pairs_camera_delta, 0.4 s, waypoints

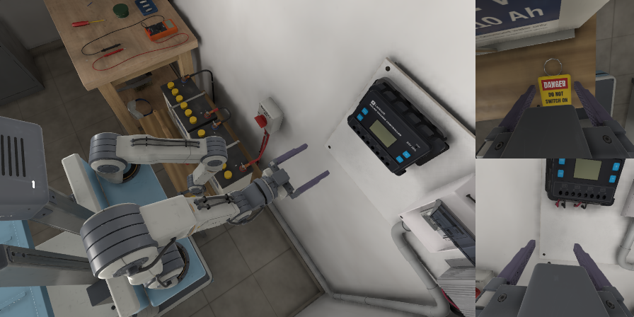R 201 7 697, 85 -46 25, 52 78 -34, 80. L -199 207 1379, -4 42 91, 46 81 -36, 80. Camera 1379, 3 -42 -91

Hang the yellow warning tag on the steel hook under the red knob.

R: position x=+0 y=+0 z=+0 | L: position x=-1 y=+11 z=+22 rotation rx=+0.0 ry=+0.1 rz=+0.0
